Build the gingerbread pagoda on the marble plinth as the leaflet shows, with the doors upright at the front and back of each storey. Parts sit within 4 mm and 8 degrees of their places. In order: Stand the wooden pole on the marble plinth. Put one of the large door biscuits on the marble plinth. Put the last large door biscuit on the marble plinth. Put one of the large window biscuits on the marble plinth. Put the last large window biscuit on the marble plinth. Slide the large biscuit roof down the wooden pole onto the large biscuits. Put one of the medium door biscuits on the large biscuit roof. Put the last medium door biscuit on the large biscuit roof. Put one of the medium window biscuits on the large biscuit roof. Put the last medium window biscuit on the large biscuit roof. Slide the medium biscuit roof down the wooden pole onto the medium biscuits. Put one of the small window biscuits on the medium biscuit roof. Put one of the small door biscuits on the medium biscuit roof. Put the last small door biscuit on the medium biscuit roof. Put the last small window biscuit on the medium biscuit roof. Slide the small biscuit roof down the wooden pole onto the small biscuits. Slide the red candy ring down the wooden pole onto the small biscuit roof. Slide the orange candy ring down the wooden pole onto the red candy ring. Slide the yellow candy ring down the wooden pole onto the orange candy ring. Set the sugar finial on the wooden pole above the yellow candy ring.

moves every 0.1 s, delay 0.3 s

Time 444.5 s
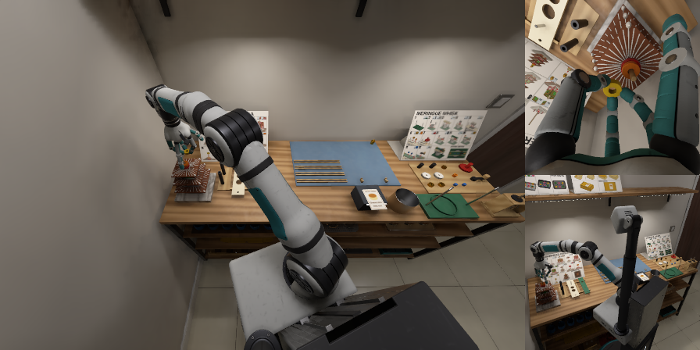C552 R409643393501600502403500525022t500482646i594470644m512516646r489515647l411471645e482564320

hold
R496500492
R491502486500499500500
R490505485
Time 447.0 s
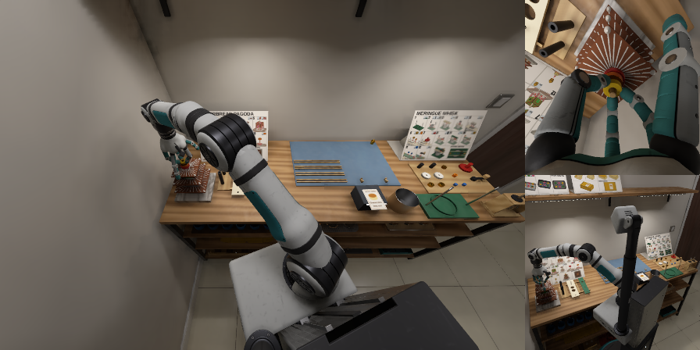C552 R404653387501600502403500524022t500482646i594470644m512516646r489515647l411471645e478566319

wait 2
Rt500507497m497495498r503494497
Rt500500501m500499500r500499500
Rt500499500m500501500r500501500
Rm500501500r499501500
Rt500500499m500501500
Rt500499499m501501499r499501499
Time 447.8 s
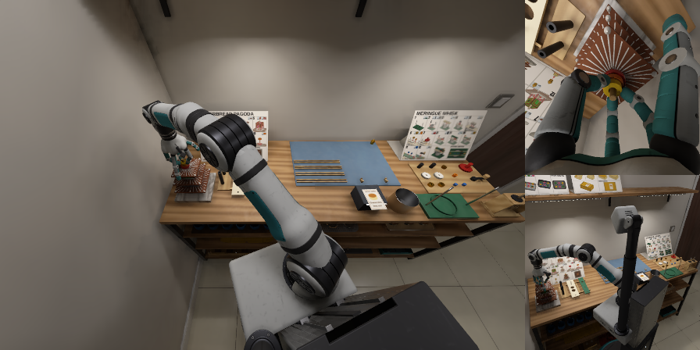C552 R404653387501600502403500524024t500480648i594470644m512516647r488516647l411471645e478567319

Rt500495499i501500499m503504499r497504499l498499499
R501499499t500493500i510497493m504505500r497504500l488496494
Rt500495500i512496492m503504500l487496492
Ri513496491m501501500l485495490
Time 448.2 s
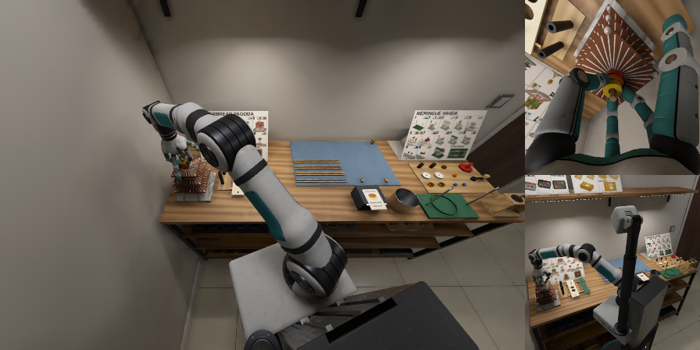C552 R404654387501600502403500524027t500479646i594470644m513518646r487517646l411471645e478567319

Ri511497492l488496491
Ri507498494l491497493
Ri504498496l494498495
Ri503499497l496499496
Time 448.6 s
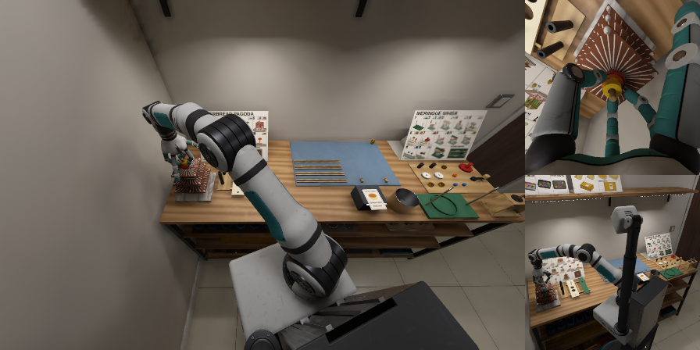C552 R404654387501600502403500524037t500473646i605466636m516522646r485521646l399467638e478567319

hold
R502495499i503499497r501499500
R502489499t500504499i501500499m498497499r502497499l501500502
R502482499t500501500i502499498m500500501r500499500l499500500
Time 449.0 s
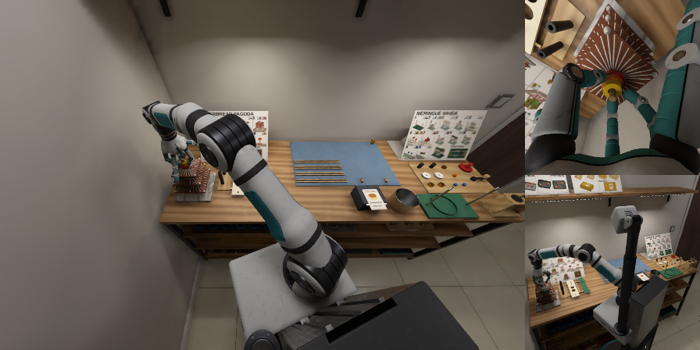C552 R404654387501600502403500524037t500473646i610464632m516521646r485521647l389464630e478567319

R501477499t500503499i501499498m498498499r502498499l501500502
R504472501501504500500t500499501i504499496m501501501r499502501l499500499
R510467504502510502500
R524469511503517503500i504499496
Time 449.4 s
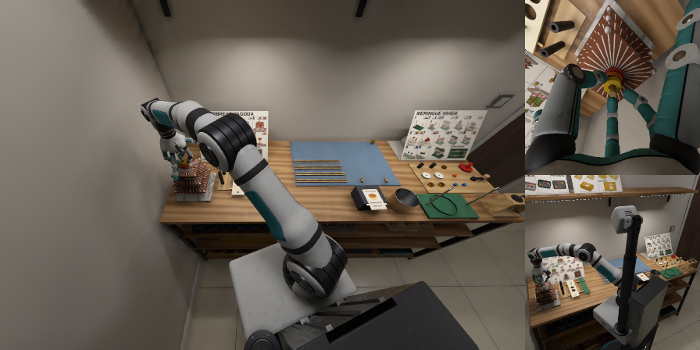C552 R404649387501600502403500524034t500475646i610464632m515521646r486519646l387464629e479565318

R541476521504523504500r499501500
R553488529504525504500i504499496
R558499533504525503500
R556510532504525503500
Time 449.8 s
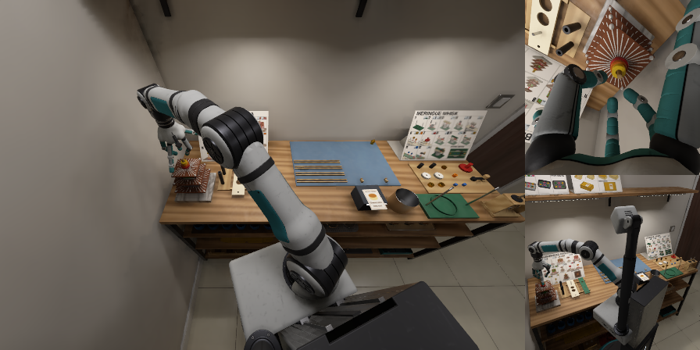C552 R411637390499600506409496541036t500474647i610464632m515521647r485521647l387464629e487558316

R553516530504524503500i504498496
R550519528504523503500
R546521527504522503500i502499498
R542522525504520503500
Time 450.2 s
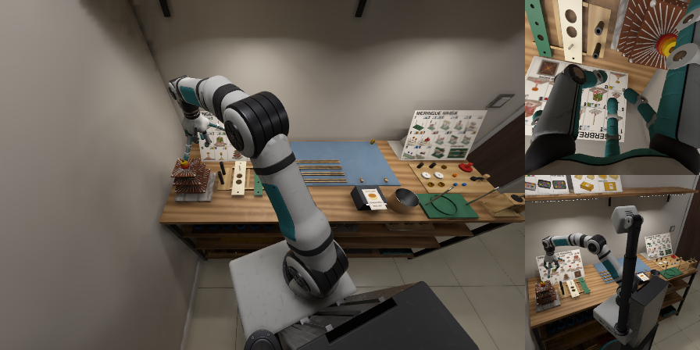C552 R433638404497599513431489571036t500474647i611464631m515521647r485521647l387464629e497552318

R540523523504519503500
R538523522504519503500
R536522521504518503500
R534522520503517503500
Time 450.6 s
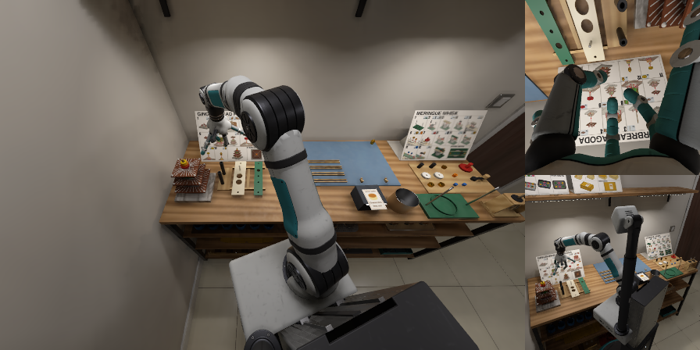C552 R452648416497598519457482588036t500474647i613463629m515521647r485521647l387464629e503552321

R533522518503516503500
R530520517503515502500
R527518515504513502500
R520513511503510502500
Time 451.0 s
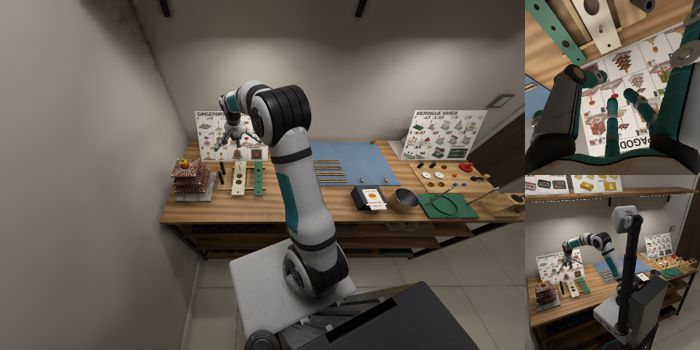C552 R465657424498597523480477595036t500474647i613463629m515521647r485521647l387464629e505554325

R510505505
hold
hold
hold
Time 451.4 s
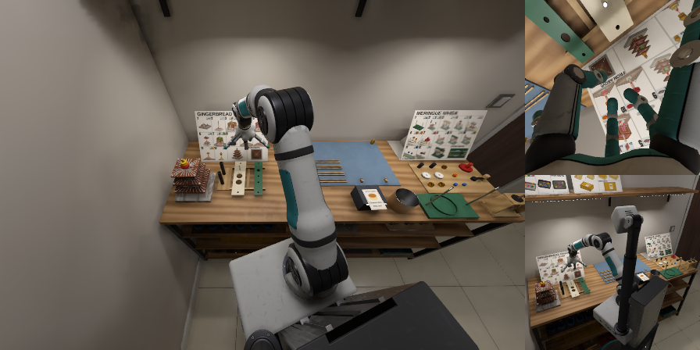C552 R476665431500596528500472596036t500474647i613463629m515521647r485521647l387464629e508557329

hold
B500499500
B498495500
B496489500
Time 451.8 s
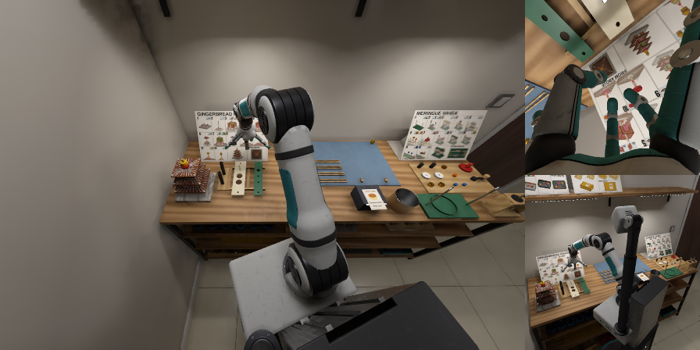C552 R476665431500596528500472596036t500474647i613463629m515521647r485521647l387464629e508557329

B493482500
B491476500
B490471500
B488466499
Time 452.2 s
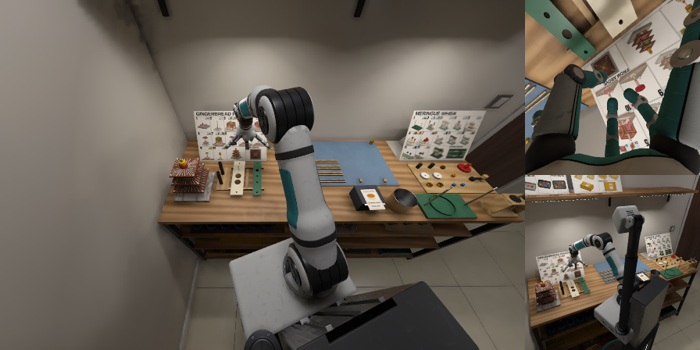C552 R477665431500596528500472596036t500474647i613463629m515521647r485521647l387464629e508557329

B486461499
B484456500
B483452500
B481448499
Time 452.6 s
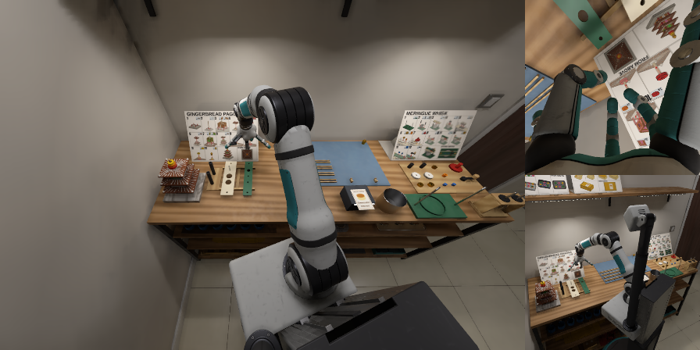C552 R477665431500596528500472596036t500474647i613463629m515521647r485521647l387464629e509557329

B480444499
B478441499
B478439500
B477438500
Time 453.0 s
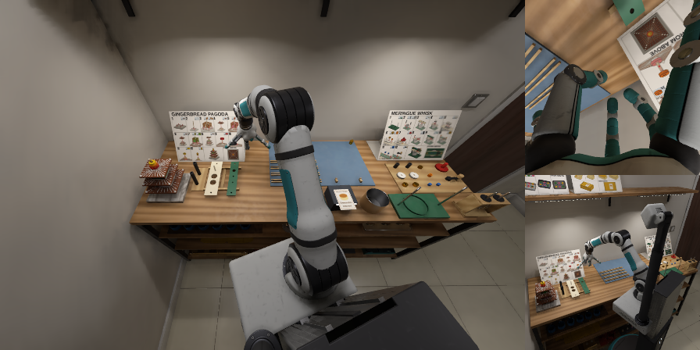C552 R477665431500596528500472596036t500474647i613463629m515521647r485521647l387464629e506557329

B477437499
B476436499
B476435499
B477435499
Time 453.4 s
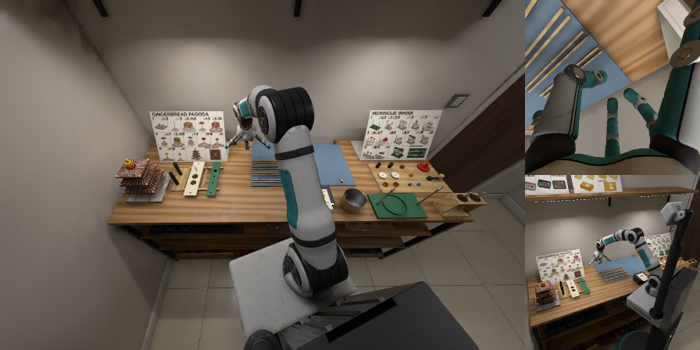C552 R476665431500596528500472596036t500474647i613463629m515521647r485521647l387464629e508557329

B477436499
B478438500
B478440500
B479443499
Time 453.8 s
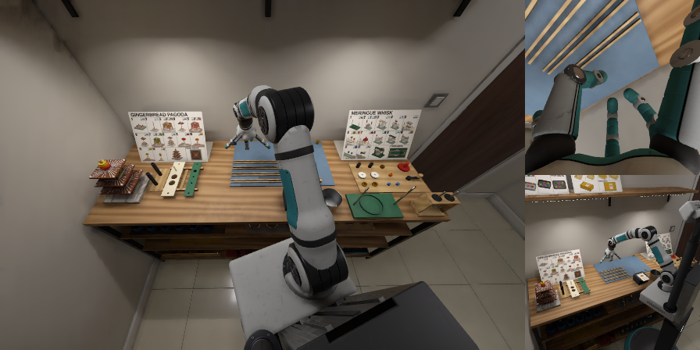C552 R476665431500596528500472596036t500474647i613463629m515521647r485521647l387464629e508557329

B480446499
B482450499
B483454500
B485458500
